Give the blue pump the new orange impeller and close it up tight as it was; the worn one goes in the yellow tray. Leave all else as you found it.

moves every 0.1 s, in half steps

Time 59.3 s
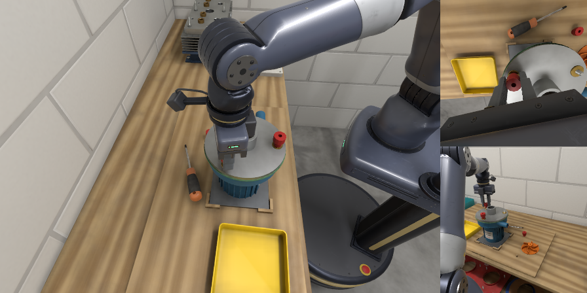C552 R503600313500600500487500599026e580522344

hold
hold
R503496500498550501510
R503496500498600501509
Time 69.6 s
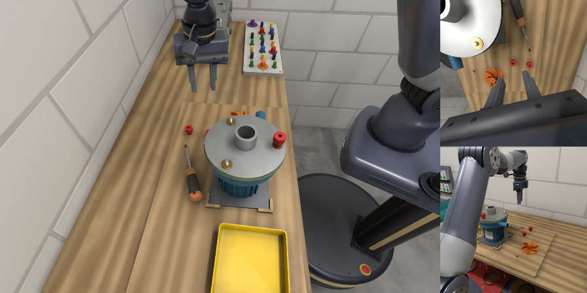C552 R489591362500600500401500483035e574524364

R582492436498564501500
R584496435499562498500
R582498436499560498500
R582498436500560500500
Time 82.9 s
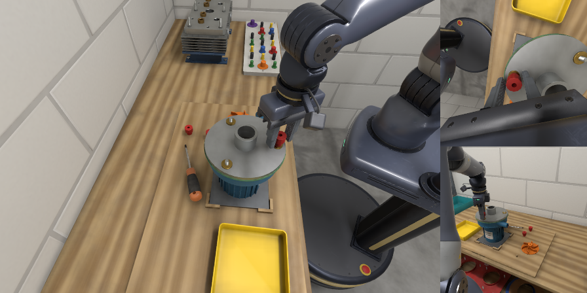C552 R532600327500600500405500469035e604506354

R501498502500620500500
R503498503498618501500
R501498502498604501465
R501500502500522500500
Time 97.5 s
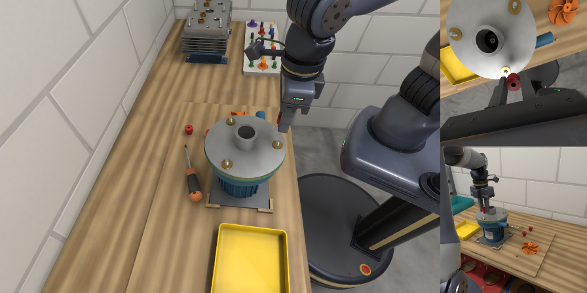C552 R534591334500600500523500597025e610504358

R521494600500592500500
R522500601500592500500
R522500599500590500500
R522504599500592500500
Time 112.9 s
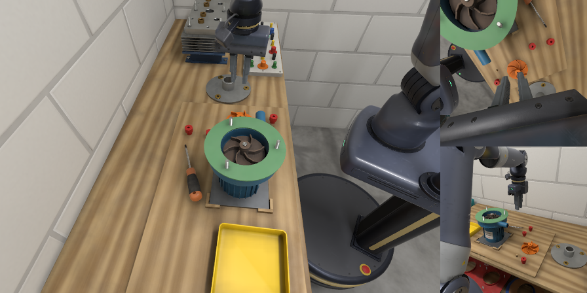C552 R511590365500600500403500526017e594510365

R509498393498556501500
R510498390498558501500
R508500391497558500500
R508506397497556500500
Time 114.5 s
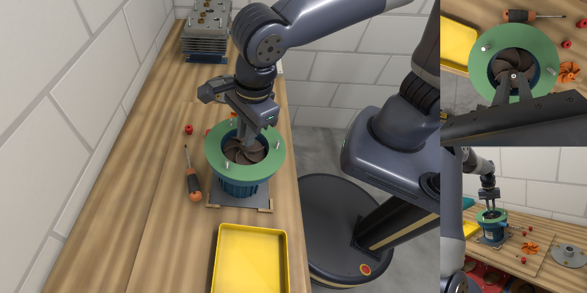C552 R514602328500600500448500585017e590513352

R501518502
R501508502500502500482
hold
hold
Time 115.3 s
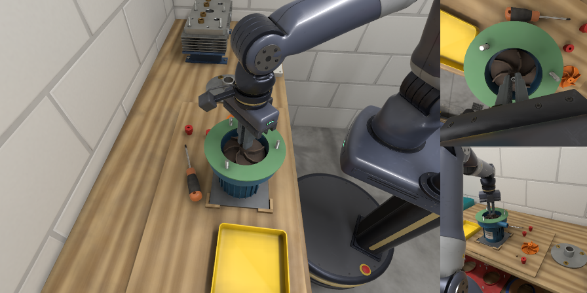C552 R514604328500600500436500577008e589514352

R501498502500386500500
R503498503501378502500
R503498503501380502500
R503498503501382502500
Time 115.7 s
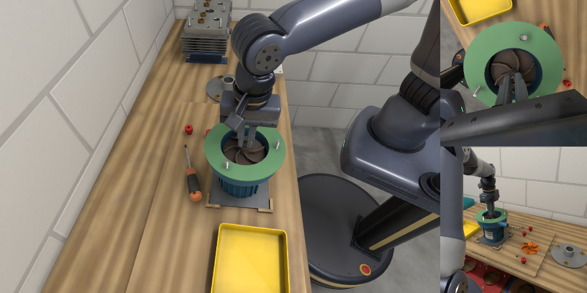C552 R514604328500600500400500501008e589513352

R503498503501380502500
R503498503501380502500
R503498503503378500500
R503498503503378500500
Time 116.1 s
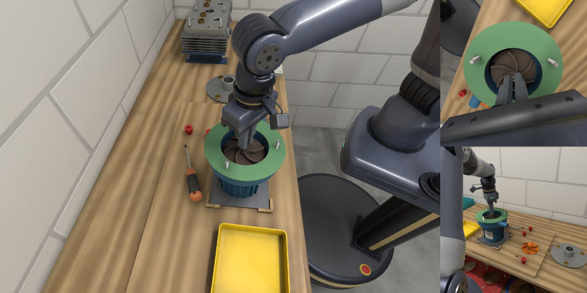C552 R514604328500600500436500423008e589513352

R501498502500380500500
R501498502500380500500
R501498502501380502500
R501498502501382502500
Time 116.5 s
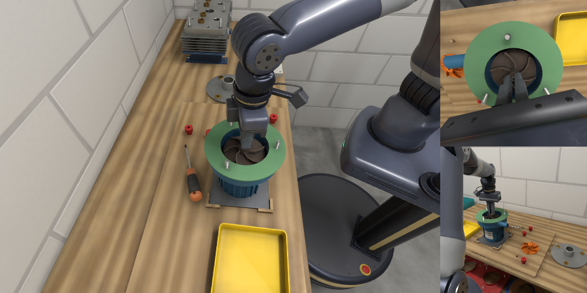C552 R514604328500600499520499402008e589513352

R501498502501378502500
R501498502503380500500
R501498502501382502500
R501498502500382500500
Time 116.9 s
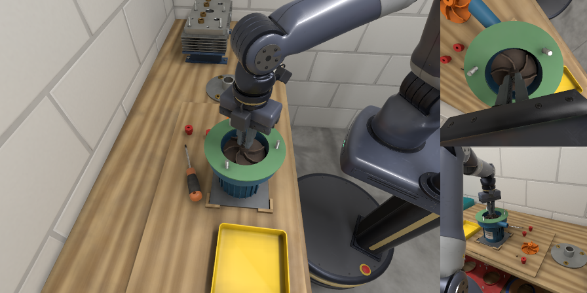C552 R514604328500600500583500445008e589514352

R501498502501380502500
R501498502501380502500
R501498502501380502500
R501498502500380500500
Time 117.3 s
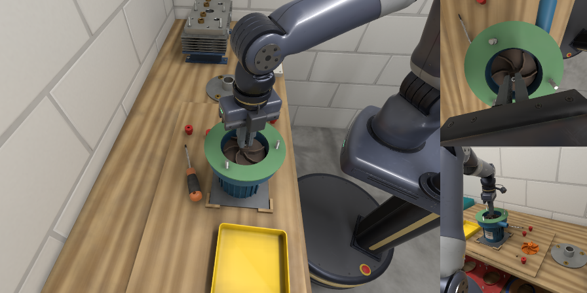C552 R514604328500600500592500540008e589514352

R501498502500378500500
R503498503501382502500
R503498503501380502500
R503498503501388502500
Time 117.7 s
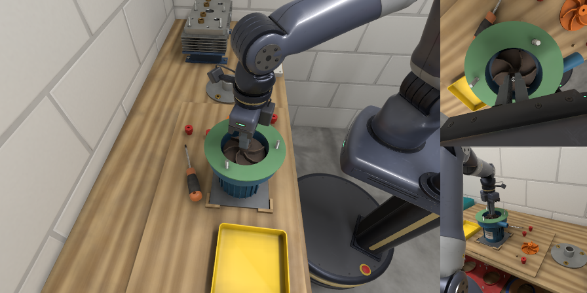C552 R514604328500600500526500597008e589513352

R503498503500430500500
R503498503500472500500
hold
hold
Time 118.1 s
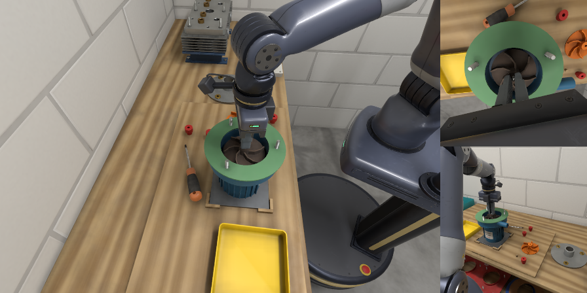C552 R514604328500600500494500600008e589513352

R501498502500552500510
R501498502500602500500
R503500500500620500500
R503500500499620498500
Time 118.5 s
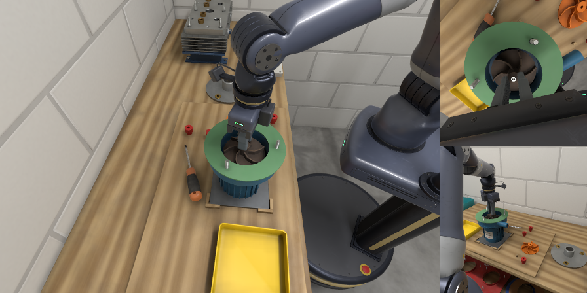C552 R514604328500600500550500586018e589513352

R501500502497620500500
R501498502498622501500
R503498500500620500500
R503498500500620500500
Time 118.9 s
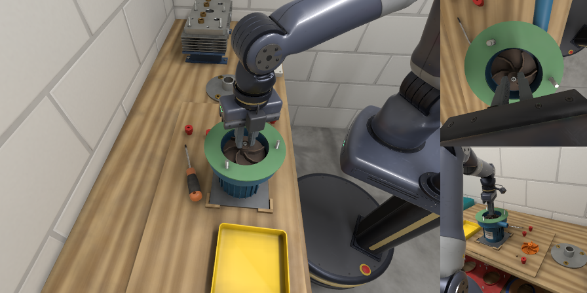C552 R514604328500600500599500514018e589513352

R501500502499618498500
R501498502499620498500
R501498502500620500500
R503500500500620500500
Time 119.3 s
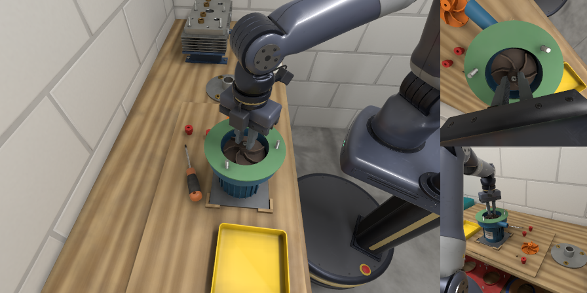C552 R514604328500600500573500431018e589514351

R503500500498620501500
R501498502498618501500
R501498502500622500500
R501498502499620498500
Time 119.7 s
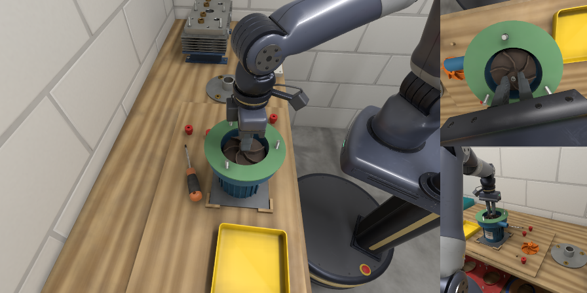C552 R514604328500600500492500400018e589514351

R503500500497620500500
R503498503498620501500
R501498502500622500500
R501498502500622500500
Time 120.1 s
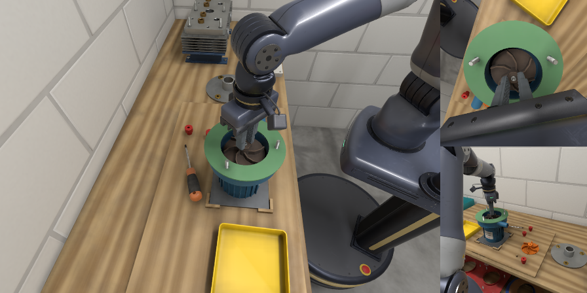C552 R514604328500600500424500435018e589514352

R503500500500622500500
R503500500498620501500
R503500500498620501500
R501498502498602501481
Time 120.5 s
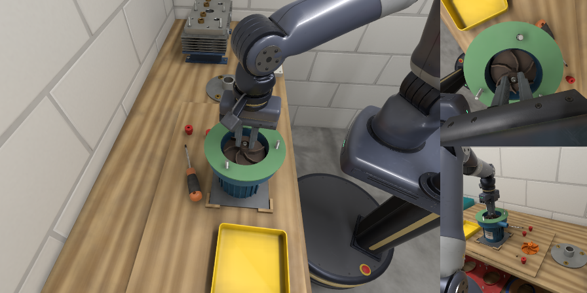C552 R514605328500600500405500531018e589514351

R501498502500518500500
R501498502500432500500
R501498502500390500500
R501498502500382500500
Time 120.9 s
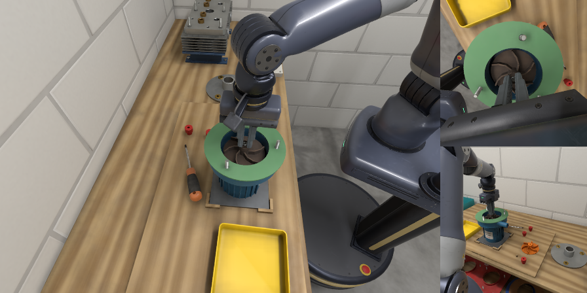C552 R514604328500600500400500503009e589514352

R501498502500380500500
R501498502501378502500
R501498502501380502500
R501498502501378502500
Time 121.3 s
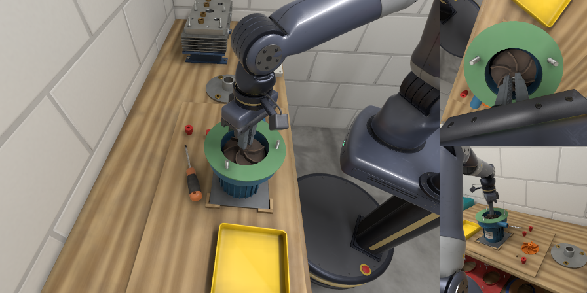C552 R514604328500600500434500424009e589514352

R500498500500378500500
R500498500500380500500
R500498500501380502500
R500498500501380502500
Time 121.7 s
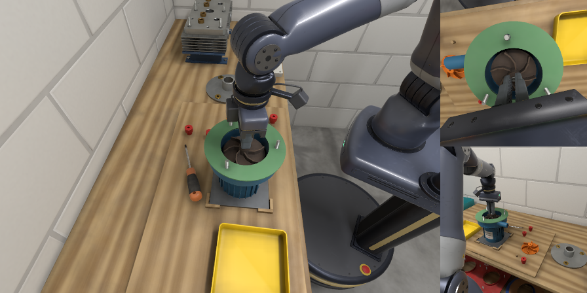C552 R514604328500600500518500402009e589514352

R500498500500380500500
R500498500500380500500
R500498500500378500500
R500498500498378501500
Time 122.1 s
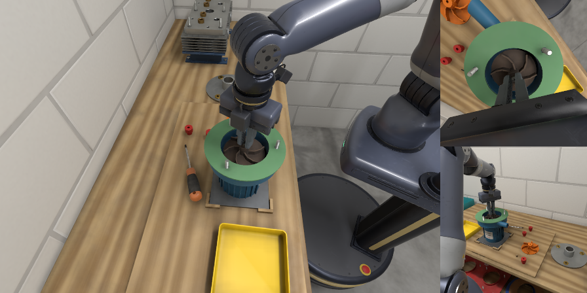C552 R514604329501600500589499453009e589514351

R502498499500380503500
R502498499500380503500
R502498499500380500500
R502498499500378500500
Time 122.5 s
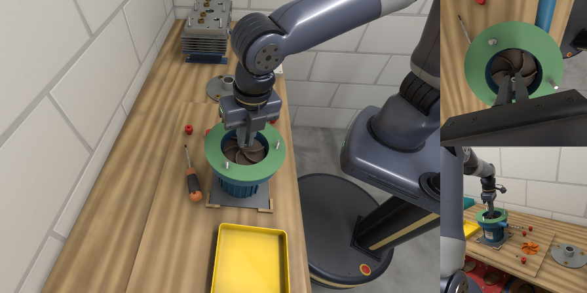C552 R514604329500600500592500539009e589514352

R502498499500378500500
R502498499500378500500
R502498499500378500500
R503498500498386501500
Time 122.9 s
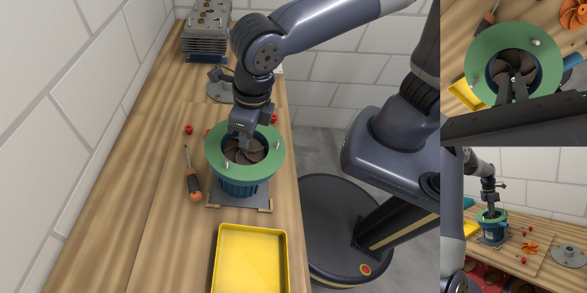C552 R514604328501600500527500596009e589514351

R503498500498428501500
R503498500500474500500
R503498500500496500500
hold
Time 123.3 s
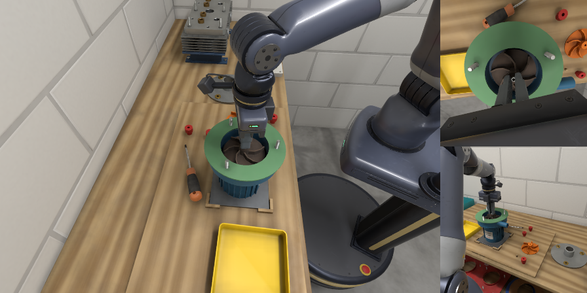C552 R514604328500600500495500600009e589514352

R503498500500508500510
R503498500500550500509
R503498500498594501500
R501500502498616501500
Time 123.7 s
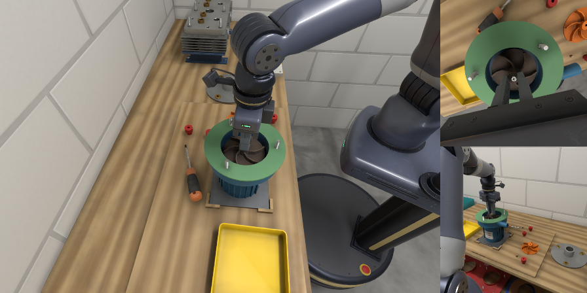C552 R514604328500600500530500596018e589513352

R501500502500622500500
R501498502499620498500
R501498502500618500500
R501498502500620500500
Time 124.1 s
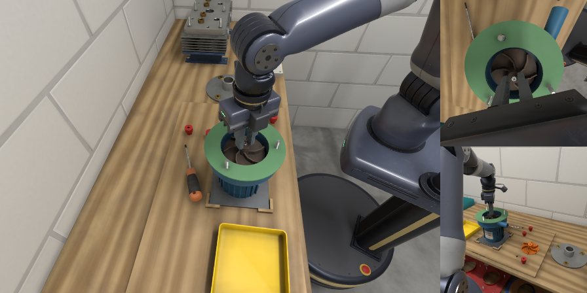C552 R514604328500600500593500536018e589514352

R503500500498620501500
R503498500498622501500
R501498502499620498500
R501498502499622498500
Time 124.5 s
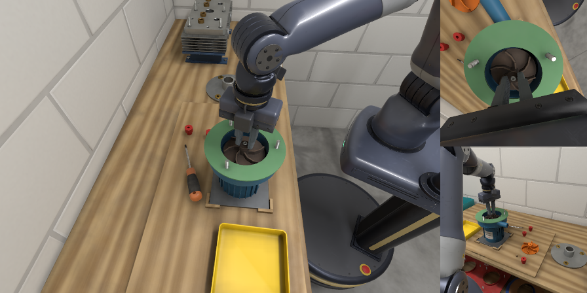C552 R514604328500600500587500450018e589514351

R503500503500622500500
R504498502500620500500
R503498500498622501500
R501498502498618501500
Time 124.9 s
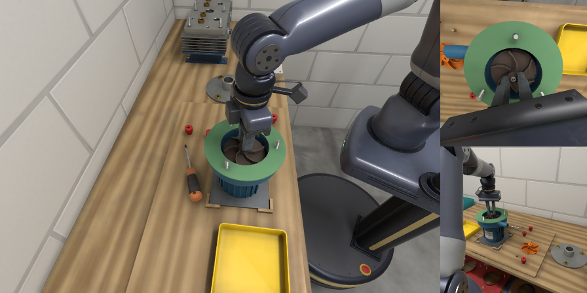C552 R514604328500600500514500401018e589513351

R501498502497620500500
R501498502499620498500
R501500502500620500500
R503500500500618500500
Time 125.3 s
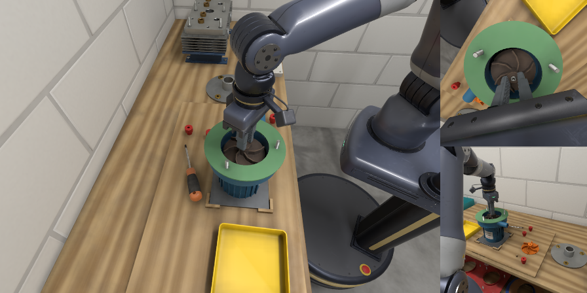C552 R514604328500600500440500420018e589514351

R503498500498620501500
R501498502498620501500
R501498502500620500500
R501498502499618498500
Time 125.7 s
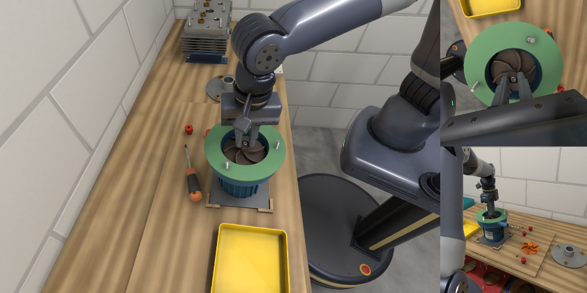C552 R514604328500600500400500497018e589514351

R503498500498604501482
R501500502500522500500
R501498502500430500500
R501498502500388500500
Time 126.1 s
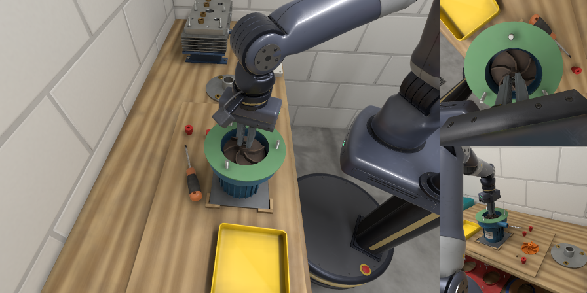C552 R514604328500600500407500536009e589514351

R501498502500378500500
R501498502501380502500
R501498502501380502500
R501498502500380500500
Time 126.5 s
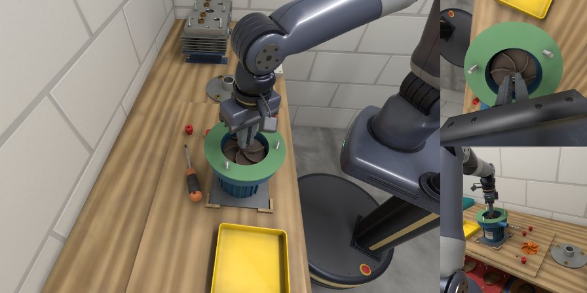C552 R514604328500600500419500441009e589514351

R501498502500378500500
R501498502500380500500
R500498500501380502500
R500498500501380502500
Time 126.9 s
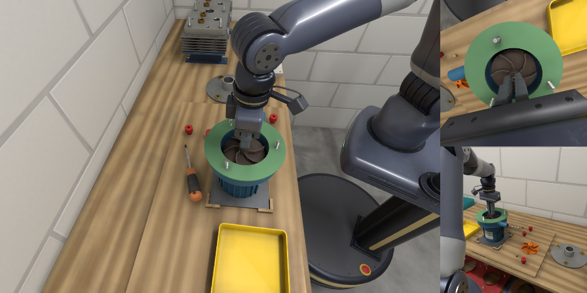C552 R514604328500600500497500400009e589514352

R500498500500380500500
R500498500500378500500
R500498500501378502500
R500498500500378503500
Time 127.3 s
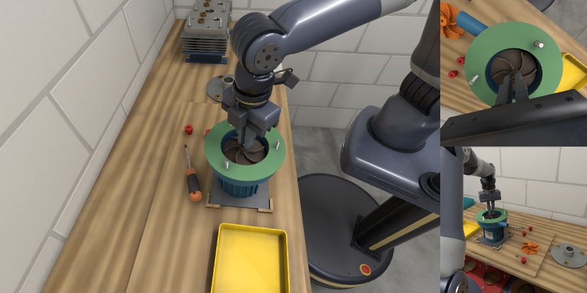C552 R514604329501600500568500427009e589514352

R500498500498380501500
R502498499500380500500
R502498499501378502500
R502498499500380500500
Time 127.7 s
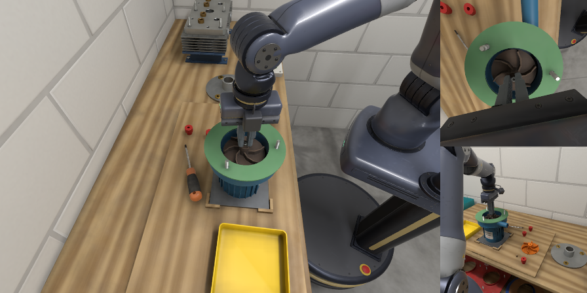C552 R514604329500600500600500507009e589514352

R502498499500378500500
R502498499498378501500
R502498499498378501500
R503498500500378500500
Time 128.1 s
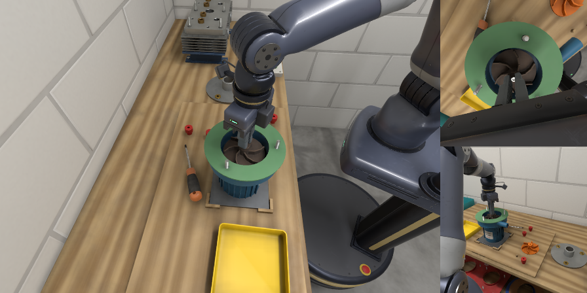C552 R514604328500600500557500582009e589514352

R503498500500386500500
R503498500500432500500
R503498500500474500500
hold
